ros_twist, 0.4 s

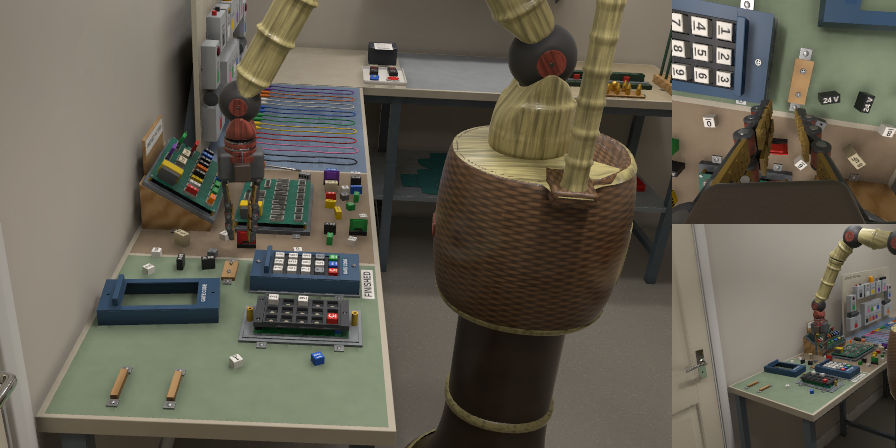R 606 87 85, 0 0 -100, 95 31 0, 27. Base. Camera 285 1449 797, 8 -89 -44, -99 -11 5

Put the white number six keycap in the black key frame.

twist: {linear: {x: 0.106, y: -0.190, z: -0.001}, angular: {x: -0.01, y: 0.00, z: -1.36}}
gripper: {position: 0.027}
cmd_vel: {linear: {x: 0.000, y: 0.000}, angular: {z: 0.000}}
